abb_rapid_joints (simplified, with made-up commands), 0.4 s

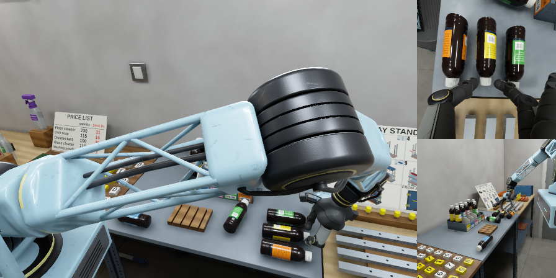R joints 94 69 44 82 -29 55 -39, 400 -627 46, 19 32 -93, 97 -19 13, 33, tips 0 -29 176, 30 125 157, 0 26 178, -30 124 157. Torso joints 606. Base. Camera -228 -406 717, 88 11 -47, 9 -99 -6
MoveAbsJ [94.4,69.4,43.7,82.5,-29.2,55.2,-39.4], v10, fine, tool0;
g_MoveTo 32.5;
Set_thumb [0.0,-29.4,176.0];
Set_index [30.3,124.7,157.1];
Set_middle [0.0,26.4,178.1];
Set_ring [-30.3,124.3,157.3];
Set_torso [606.0];
Set_base [0.0,0.0,0.0];

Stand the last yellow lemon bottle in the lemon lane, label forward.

MoveAbsJ [94.0,70.2,43.1,82.8,-29.5,53.9,-39.4], v40, fine, tool0;
g_MoveTo 20.5;
Set_thumb [0.0,-23.7,175.7];
Set_index [30.3,124.7,157.2];
Set_middle [0.0,19.9,178.0];
Set_ring [-30.3,124.4,156.3];
